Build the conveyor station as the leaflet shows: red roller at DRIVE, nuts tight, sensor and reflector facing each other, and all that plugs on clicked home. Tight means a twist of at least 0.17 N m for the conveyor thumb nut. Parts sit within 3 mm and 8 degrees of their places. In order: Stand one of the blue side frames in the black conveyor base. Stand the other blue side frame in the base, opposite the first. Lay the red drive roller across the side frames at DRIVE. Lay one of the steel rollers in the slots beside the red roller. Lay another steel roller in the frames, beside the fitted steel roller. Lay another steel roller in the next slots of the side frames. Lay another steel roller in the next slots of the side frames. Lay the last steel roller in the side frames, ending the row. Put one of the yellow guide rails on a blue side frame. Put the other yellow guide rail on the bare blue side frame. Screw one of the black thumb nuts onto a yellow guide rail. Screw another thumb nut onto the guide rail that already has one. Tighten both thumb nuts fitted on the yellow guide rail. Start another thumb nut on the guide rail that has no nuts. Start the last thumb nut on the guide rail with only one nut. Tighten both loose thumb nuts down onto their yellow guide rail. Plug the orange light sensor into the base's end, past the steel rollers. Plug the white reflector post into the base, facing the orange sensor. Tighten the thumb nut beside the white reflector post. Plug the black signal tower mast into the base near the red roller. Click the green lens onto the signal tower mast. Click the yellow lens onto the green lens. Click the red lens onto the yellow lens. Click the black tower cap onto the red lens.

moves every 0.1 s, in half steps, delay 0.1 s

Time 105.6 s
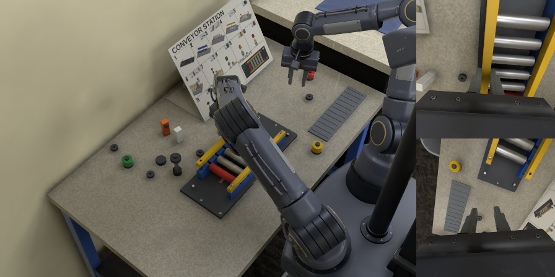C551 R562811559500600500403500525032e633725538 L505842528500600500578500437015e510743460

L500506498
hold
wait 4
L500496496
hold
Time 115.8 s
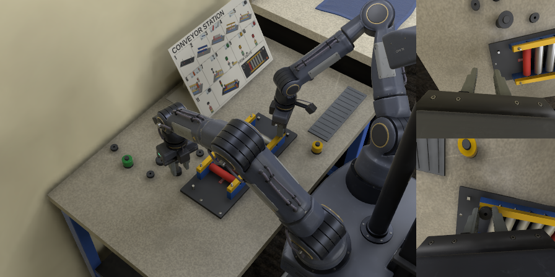C551 R550843534500600500463500407025e614746558 L467824482501600499580500560032e509726428

L430568556500432502500
L433566558502432502500
L432566556502432502500
L438562551502438502500
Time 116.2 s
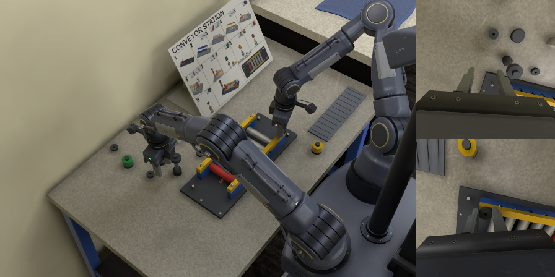C551 R550843534500600500463500407025e614746558 L453838495500600499542501591044e500742445

L447556543500448502500
L462544531502462502500
L479526516502480502500
hold
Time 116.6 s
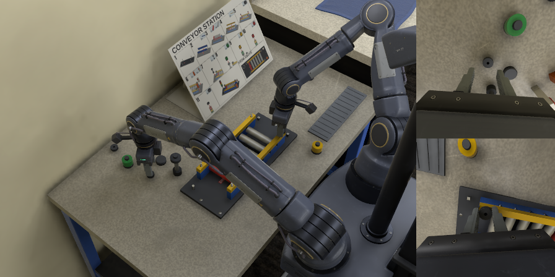C551 R550843534500600500463500407025e614745558 L441850504500600499505501600044e495760456

hold
L502496498500500500500
hold
hold
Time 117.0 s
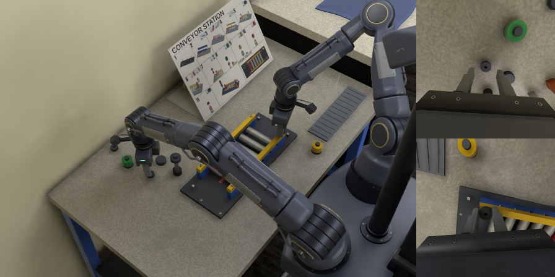C551 R550843534500600500463500407025e614746558 L441852505500600500502500600044e495762457

L500526498
L502550498
L502552498
L502532500
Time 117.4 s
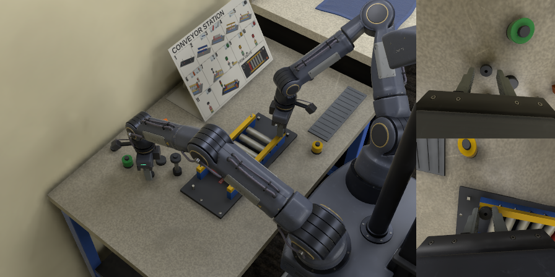C551 R550843534500600500463500407025e614746558 L441858505500600500502500600044e494765458

L502516498
hold
hold
L502498500500500500460
L500498500500500500460
